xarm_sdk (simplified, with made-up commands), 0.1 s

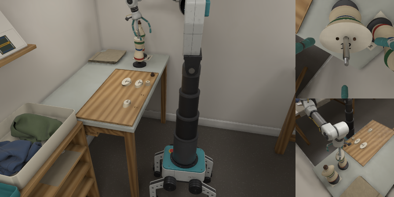R 398 -671 1062, -22 -13 -97, 2 -99 13, 133, tips 0 -73 199, 63 37 200, -63 36 200. Base. Camera 44 1159 1652, 15 -83 -55, -99 -16 -3
arm.set_servo_cartesian([398.2, -671.0, 1062.0, 172.3, 12.6, -0.7])
arm.set_gripper_position(644)
arm.move_thumb(0.0, -72.5, 199.4)
arm.move_index(63.0, 36.5, 199.7)
arm.move_middle(-62.9, 36.3, 199.6)
base.move(0.0, 0.0, 0.0)

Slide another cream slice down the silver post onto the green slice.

arm.set_servo_cartesian([404.0, -669.1, 1061.3, 172.3, 12.7, -0.6])
arm.set_gripper_position(601)
arm.move_thumb(0.0, -68.2, 199.4)
arm.move_index(59.4, 34.7, 199.7)
arm.move_middle(-59.2, 34.4, 199.6)
base.move(0.0, -0.1, 0.0)
